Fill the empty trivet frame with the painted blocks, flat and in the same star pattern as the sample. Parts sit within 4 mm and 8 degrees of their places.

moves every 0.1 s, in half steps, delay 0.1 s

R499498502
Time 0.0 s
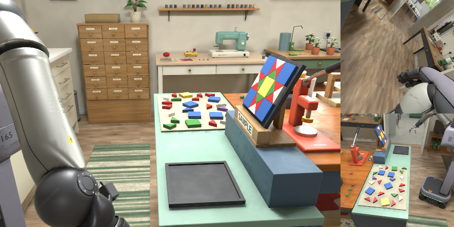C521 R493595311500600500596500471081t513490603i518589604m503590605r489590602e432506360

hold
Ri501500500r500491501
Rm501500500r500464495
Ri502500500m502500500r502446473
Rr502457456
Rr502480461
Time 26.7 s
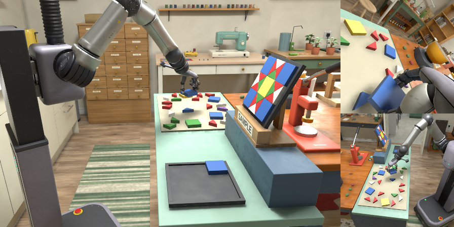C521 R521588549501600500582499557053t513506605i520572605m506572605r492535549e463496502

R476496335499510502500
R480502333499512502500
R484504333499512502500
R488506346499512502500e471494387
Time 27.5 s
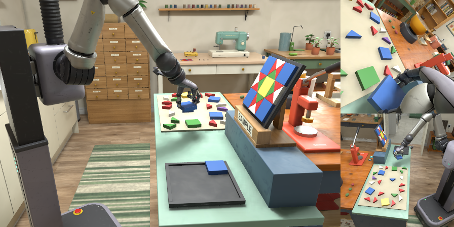C521 R516587494500600501589500545053t513506605i520572605m506572605r492536547e449486478

R513502351497516501500e533514550
R520500338498518499500e558530543
R524500336498518499500e575544518
R528498337498520499500
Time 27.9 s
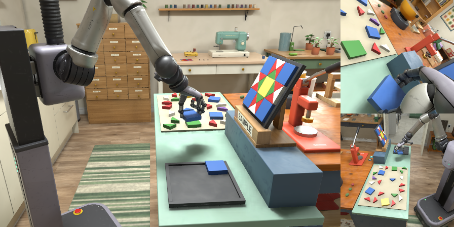C521 R518587467500600501593500536053t513506605i520572605m506572605r492536547e456489487

R533500338497520501500
R538502337497522501500
R541508336497522501500
R544522338498524499500e555576390
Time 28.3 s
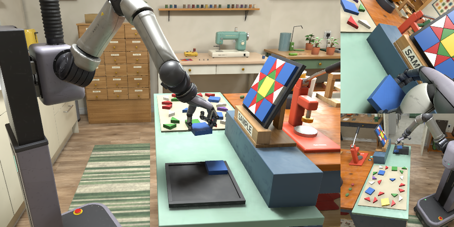C521 R524586442500600501597500526053t513506605i520572605m506572605r492536547e464495482

R545538344498524499500e551590382
R547560352498522499500e547608377
R545576365498520499500e539620384
R538582393498516499500e527620395
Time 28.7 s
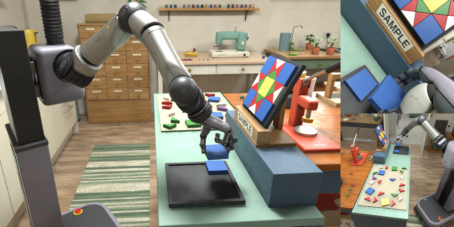C521 R533595412499600500599501512053t513506605i520572605m506572605r492536547e474512461

R526576423498514499500
R515558457
R508538481
R502518497499502497500
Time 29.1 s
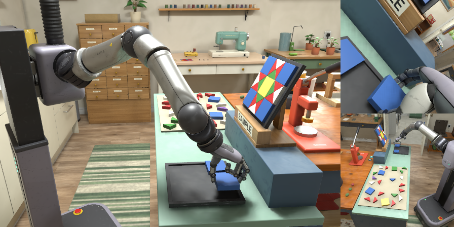C521 R536606401499600500600501506053t513506605i520572605m506572605r492536547e476524452

R501508503
hold
hold
hold
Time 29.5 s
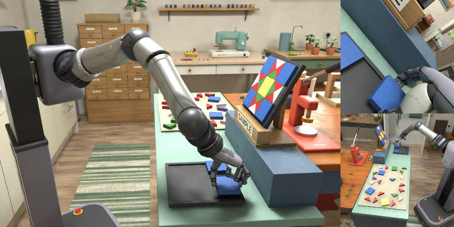C521 R536607400500600500600500506053t513506605i520572605m506572605r492536547e476524451

hold
hold
R497498508
hold
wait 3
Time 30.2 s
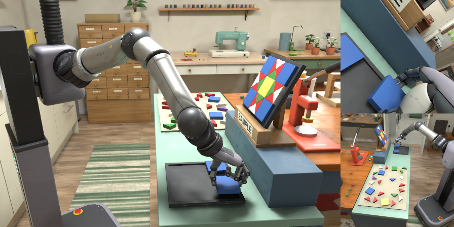C521 R536606401500600500600500506053t513506605i520572605m506572605r492536547e476524452

R500504507
R501506506500498500500
R501510506
R499512504
R498512506
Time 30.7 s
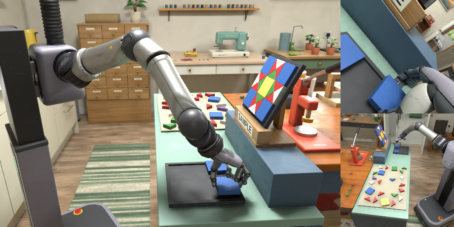C521 R536607401500600500600500507053t513506605i520572605m506572605r492536547e476525451

R498512506
R498512506
R499512504
R499512504
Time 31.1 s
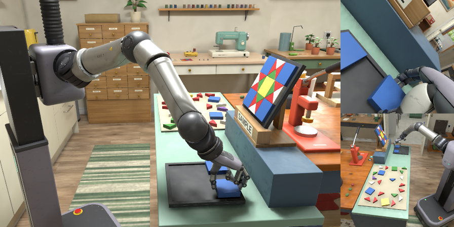C521 R536609401500600500600500507053t513506605i520572605m506572605r492536547e476526451

R499512504
hold
hold
hold
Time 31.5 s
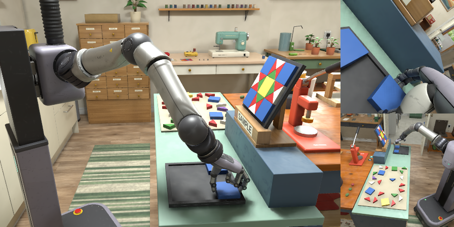C521 R536611400500600500600500507053t513506605i520572605m506572605r492536547e477527450

Rt501510500i500496500m499494499r500501500
Rt500504500i500498500m500498500
R498500506t500499500i500501500m500501500r500499500
Rt500498500i500502500m500502500r500499500
Rt500497500i500503500m500503500
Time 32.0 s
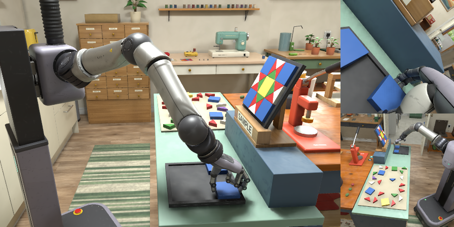C521 R536611400500600500600500507055t513505605i520573605m505573605r492536547e477527450

Rt500496500i500504500m500504500
R498500506t500495500i500505500m500505500r500499503
Rt500497500m500504500r500499504
Rr500499506
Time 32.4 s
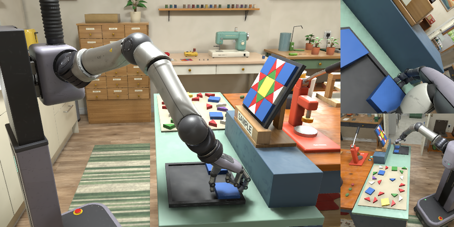C521 R536611401500600500600500507063t513501605i520577605m505577605r492535548e477527450

Rr500499505
Rr500500504
hold
hold
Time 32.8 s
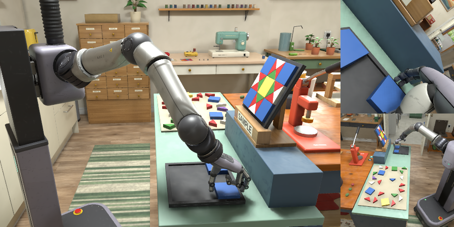C521 R536611401500600500600500507067t513500605i520579605m505579605r492534555e477527450

R498488506
R498474506
R498460506
R499456504
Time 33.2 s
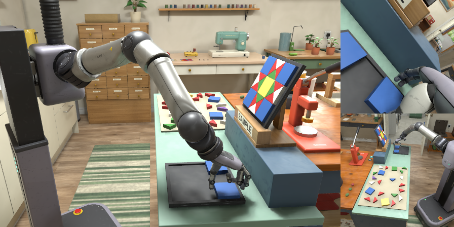C521 R536608401500600500600500507067t513500605i520579605m505579605r492534555e477526451

R499466504
hold
hold
hold
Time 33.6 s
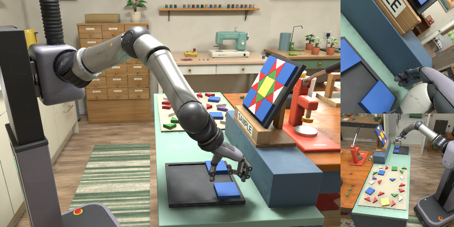C521 R536603401500600500600500507067t513500605i520579605m505579605r492534555e476523453

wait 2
Re493516475
Re484510467
Re478508458
Re475508456
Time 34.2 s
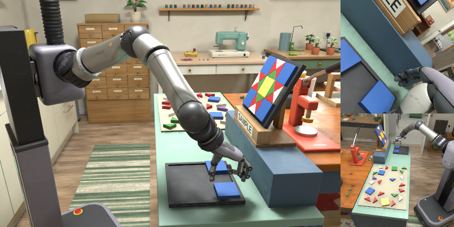C521 R536603400500600500600500507067t513500605i520579605m505579605r492534555e475521451

R500500507t500503500i500497500m500496500e474508457
R499494516500502500500t500512500i500489500m500488500e479500474
R497484532500504500500i500488500m500488500e487488494
R497470561500508500500t500511500i500489500m500489500e492464521
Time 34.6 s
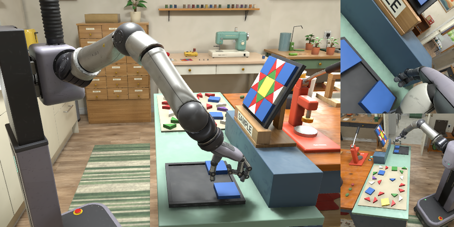C521 R536602401500600501600500506053t513506605i520572606m505572605r492534555e471518448

R496458590500512500500t500503500i500495500m500495500e491444545
R497460624500516500500t500503500i500496500m500497500e487432561
R497470649500518500500t500503500i500498500e484434569
R498486664500516500500t500502500i500498500m500498500e482444565
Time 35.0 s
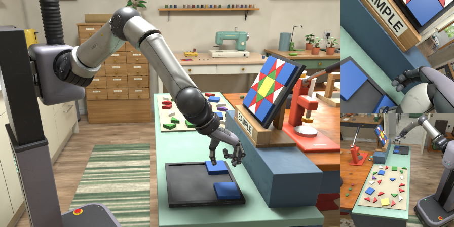C521 R536596417500600500600500499039t513513605i520564606m505564605r492534555e468505459

R499496670499514502500m500499500e483456556
R501500671499512502500t500501500
R501502671499510502500
R501504671502508501500i500501500
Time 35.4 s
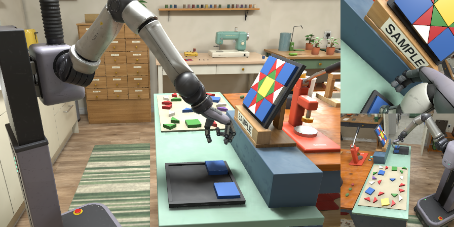C521 R536594442500600500600500491036t513514605i520563606m505563605r492534555e465498468

R501504671502506501500
R499504670
R496504670498502499500
R495502672498502499500
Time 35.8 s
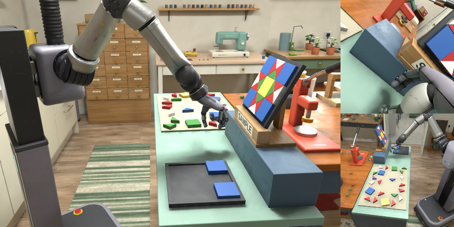C521 R536595470500600500599500486036t513515605i520563606m505563605r492534555e462496467

R491502671
R486502671
R480502669502498501500
R470502666502494501500
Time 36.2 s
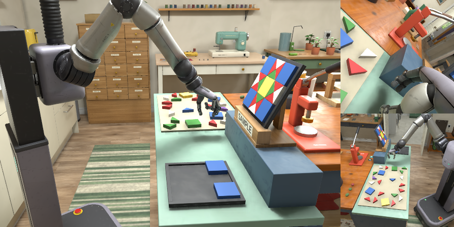C521 R535595499500600499599500485036t513515605i520564606m505563605r492534555e466497480

R457502663
R436504655501492498500e485498570
R415508643500490500500
R396524615500490500500
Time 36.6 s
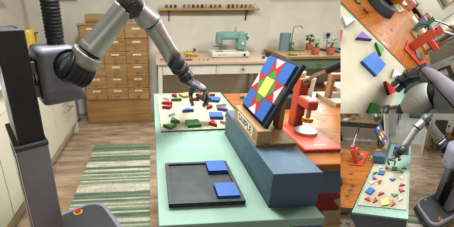C521 R528595527500600500599500488036t513515605i520564606m505563605r492534555e466498496

R383540587500490500500e465490561
R392556554500492500500
R409564529e493508531
R439556514502496501500e507514515
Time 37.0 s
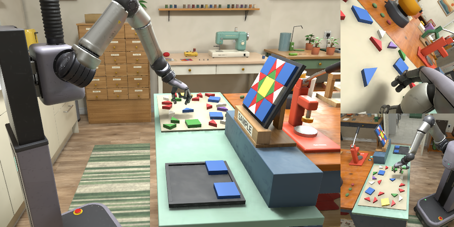C521 R507601544501600500600499494036t513515605i520564606m505563605r492534555e460498511

R467542506
R487524505
hold
hold
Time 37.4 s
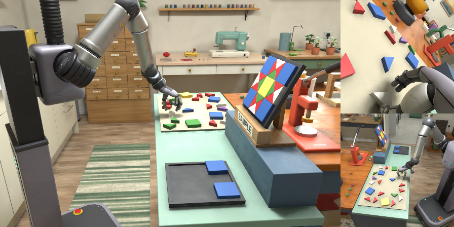C521 R501608545500600500600500496036t513515605i520564606m505563605r492534555e461500514

hold
hold
hold
R503502502
R504502501
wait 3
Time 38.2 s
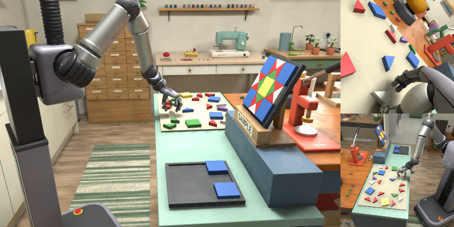C521 R501608544500600501600500496036t513515605i520564606m505563605r492534555e462500513

R501514506t500504500i500496500m500497500
R501524506t500505500i500494500m500495500
R503524507t500505500m500495500
Rt500505500i500494500m500495500
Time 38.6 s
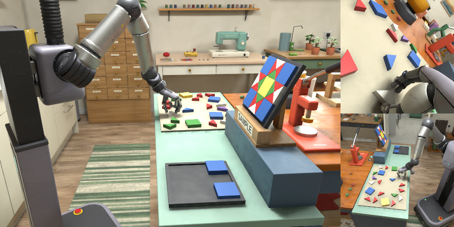C521 R501610544500600501600500496028t513518605i520559606m505559605r492534555e462501514

R502506504t500505500i500494500m500495500
Rt500505500i500494500m500495500
Rt499500500i500494500m500495500
Rt500504499i499498499m500499499
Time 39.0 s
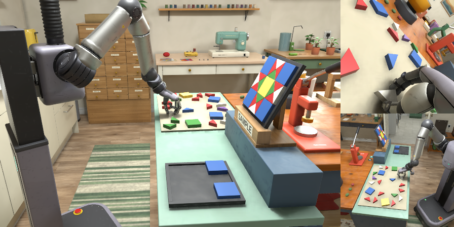C521 R501611544500600501600500496020t513521605i520553606m505554606r492534555e463503515

Rt500509497i499497498m500498498r500500499
Rt501514496i499496498m500497498r500500497
Rm500495498
Rt501511497i499494498
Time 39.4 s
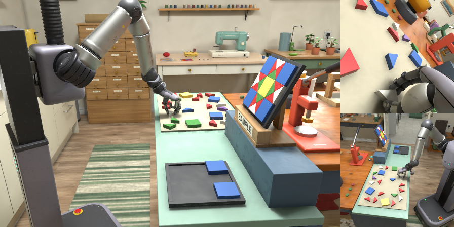C521 R501612544500600501600500496018t513524604i520554605m505555605r492534553e463503515

R502494504r500500498
R502484504r500500498
R503468499500502500500
R504454491500508500500r500500498
